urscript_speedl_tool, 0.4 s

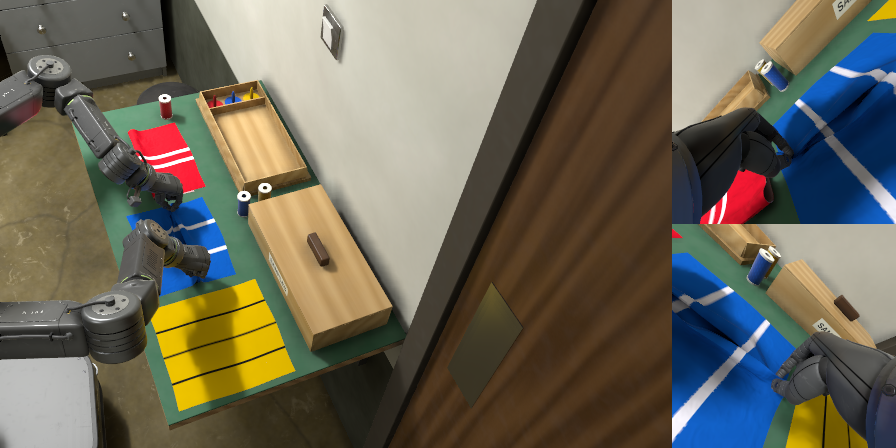R -173 1314 885, 0 100 0, 92 0 40, 0, tips 13 31 103, 14 43 103, 6 38 53, -8 34 47, -18 35 43. L -254 1314 1068, 0 100 0, -91 0 -40, 0, tips 8 -36 102, 15 -42 104, 5 -38 53, -9 -36 47, -18 -35 43. Base. Camera 1335, 9 78 62, 99 -11 0

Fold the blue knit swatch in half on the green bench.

speedl(in_tool([-0.001, -0.001, -0.024, 0.00, 0.00, 0.00]), a=5) # right
rq_move(255) # right
set_thumb([0.000, 0.000, 0.000]) # right
set_index([0.000, 0.000, 0.000]) # right
set_middle([0.000, 0.000, 0.000]) # right
set_ring([0.001, 0.003, -0.001]) # right
set_little([0.000, 0.000, 0.000]) # right
speedl(in_tool([-0.001, 0.001, -0.023, 0.00, 0.00, 0.00]), a=5) # left
rq_move(255) # left
set_thumb([-0.001, 0.002, 0.003]) # left
set_index([-0.001, -0.003, 0.001]) # left
set_middle([0.000, 0.000, 0.000]) # left
set_ring([0.000, 0.000, 0.000]) # left
set_little([0.000, 0.000, 0.000]) # left
set_base([0.000, 0.000, 0.000])
